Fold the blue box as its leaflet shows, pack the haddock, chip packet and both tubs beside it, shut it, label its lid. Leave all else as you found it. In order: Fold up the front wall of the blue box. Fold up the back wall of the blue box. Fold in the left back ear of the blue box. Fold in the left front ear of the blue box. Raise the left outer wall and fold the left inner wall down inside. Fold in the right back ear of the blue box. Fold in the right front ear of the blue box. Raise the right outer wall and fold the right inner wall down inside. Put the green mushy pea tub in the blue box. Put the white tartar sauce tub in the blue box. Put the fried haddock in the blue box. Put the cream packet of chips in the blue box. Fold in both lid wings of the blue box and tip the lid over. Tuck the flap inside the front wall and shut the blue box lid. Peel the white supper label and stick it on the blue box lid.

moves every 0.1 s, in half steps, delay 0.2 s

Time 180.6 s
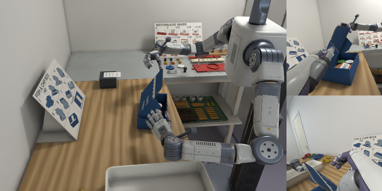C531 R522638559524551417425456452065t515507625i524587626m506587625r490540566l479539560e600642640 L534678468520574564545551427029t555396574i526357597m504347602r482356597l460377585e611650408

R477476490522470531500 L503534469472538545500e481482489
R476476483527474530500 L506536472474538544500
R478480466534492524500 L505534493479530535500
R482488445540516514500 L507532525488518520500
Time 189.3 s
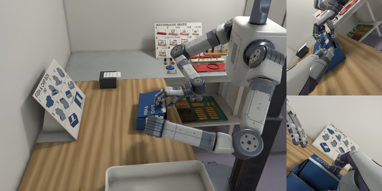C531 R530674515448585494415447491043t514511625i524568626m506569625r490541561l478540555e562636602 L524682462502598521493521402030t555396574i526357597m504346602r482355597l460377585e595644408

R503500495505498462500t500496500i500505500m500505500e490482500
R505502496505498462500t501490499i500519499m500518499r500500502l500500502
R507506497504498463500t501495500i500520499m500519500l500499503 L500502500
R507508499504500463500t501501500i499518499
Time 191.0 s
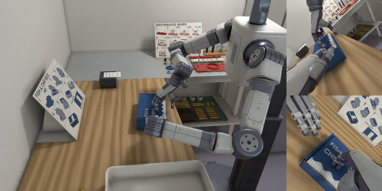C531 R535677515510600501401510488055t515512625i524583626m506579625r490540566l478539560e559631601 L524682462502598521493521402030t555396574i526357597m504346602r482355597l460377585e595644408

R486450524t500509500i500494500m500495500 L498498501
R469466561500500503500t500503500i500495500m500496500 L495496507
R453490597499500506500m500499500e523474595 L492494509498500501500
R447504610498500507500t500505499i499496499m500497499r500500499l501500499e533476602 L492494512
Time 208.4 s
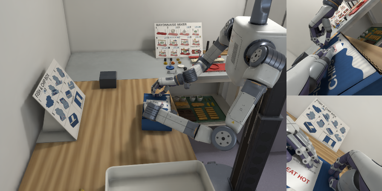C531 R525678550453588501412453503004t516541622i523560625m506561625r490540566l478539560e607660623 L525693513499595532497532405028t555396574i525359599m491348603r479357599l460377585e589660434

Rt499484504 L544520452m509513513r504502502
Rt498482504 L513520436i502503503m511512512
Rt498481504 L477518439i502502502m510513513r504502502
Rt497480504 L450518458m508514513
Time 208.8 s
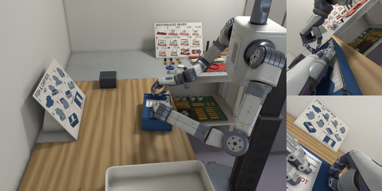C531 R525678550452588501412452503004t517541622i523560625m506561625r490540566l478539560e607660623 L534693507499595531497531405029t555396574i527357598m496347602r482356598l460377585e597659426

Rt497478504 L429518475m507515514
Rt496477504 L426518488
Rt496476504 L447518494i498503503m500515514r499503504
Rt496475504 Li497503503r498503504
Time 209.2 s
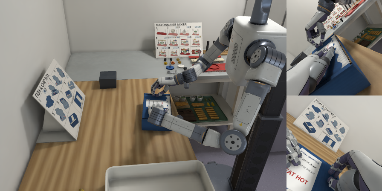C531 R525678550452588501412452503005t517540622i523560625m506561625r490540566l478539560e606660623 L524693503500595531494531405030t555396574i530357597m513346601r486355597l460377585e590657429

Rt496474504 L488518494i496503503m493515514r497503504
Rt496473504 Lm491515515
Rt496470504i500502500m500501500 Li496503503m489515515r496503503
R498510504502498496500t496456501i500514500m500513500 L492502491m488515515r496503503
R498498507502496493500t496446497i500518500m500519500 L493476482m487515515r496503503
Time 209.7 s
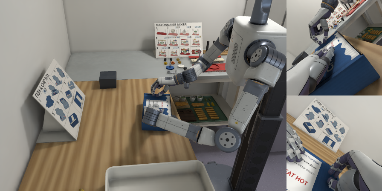C531 R525678550452588501412452504007t516539623i523560625m506561625r490540566l478539560e606660623 L521693503500595531493531405029t555396574i528357597m516347601r485355597l460377585e588657430

R491486515501490489500t497448496i500516500 L497456464486492496500m489514514
R486476521503484485500t498457495 L504446445489492496500i501499499m490512510r500499499
R482466532503480482500t494472495 L514448422490490498500i502497498m494509506r501498498
R479452540503478482500t499486496e466434560 L520456407492490499500i502497497m500494495r502498498
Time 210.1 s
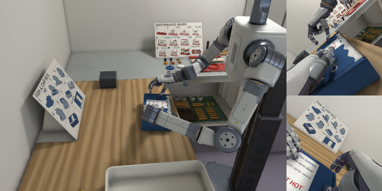C531 R523674552456590499410456500056t516507625i523578626m506578626r490540566l478539560e603656627 L521688498501596527496527404022t555396574i525360600m503358614r481358600l460377585e588654424

R477446554502478480500t502519503 L520464397493488501500m505488490
R482454566503480482500t504525504 L520468394494488499500i500499498m505488490r501499499
R486462575503480482500t501524503 L520468394494488499500i500498497m503492492
R488464581502482483500t500513500 L521468396494490499500i500498497m501495494
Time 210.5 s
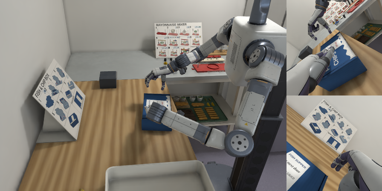C531 R520666560468595496406468486069t514496623i523579625m506580626r490540566l478539560e599643639 L524679480499597523503523403025t555396574i527358599m502353609r483356598l460377585e596648411

R490466583502484483500 L522468397494490499500
R490470583503484485500 L520470397493490498500
R492476563503488487500 L514476419496492498500
L507488458
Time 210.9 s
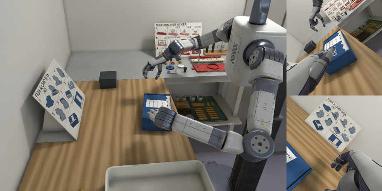C531 R518659576479598495406478474050t515514624i523579625m506580626r490540566l478539560e602627651 L528673460497598519510519402028t555396574i526359600m504347602r483355597l460377585e606639400

R499498506 L502498490
hold
hold
L500502500
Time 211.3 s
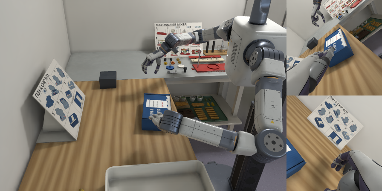C531 R517656582483598495406483470050t515514624i523579625m506580626r490540566l478539560e603624653 L530670452497598518513518402028t555396574i526359600m504347602r483355597l460377585e608636398

hold
R503500500
R504500499 L502502499
R506500501
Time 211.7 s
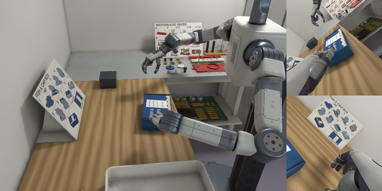C531 R517656582483598495406483470050t515514624i523579625m506580626r490540566l478539560e603624653 L530671452498598518513518402028t555396574i526359600m504347602r483355597l460377585e608636398

R504500499 L502502499
hold
hold
hold
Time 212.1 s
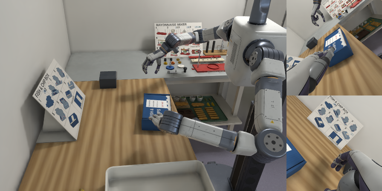C531 R518656582483598495406483470050t515514624i523579625m506580626r490540566l478539560e604624654 L530671452498598518513518402028t555396574i526359600m504347602r483355597l460377585e608636398

hold
hold
hold
hold
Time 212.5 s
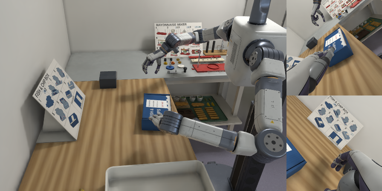C531 R518656582483598495406483470050t515514624i523579625m506580626r490540566l478539560e604624654 L530671451498598518513518402028t555396574i526359600m504347602r483355597l460377585e608636398

hold
hold
hold
hold
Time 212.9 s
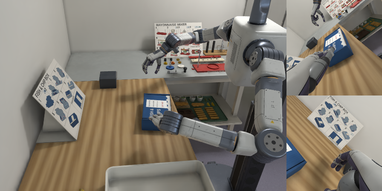C531 R518656582483598495406483470050t515514624i523579625m506580626r490540566l478539560e604624654 L530671451498598518513518402028t555396574i526359600m504347602r483355597l460377585e608636398

done
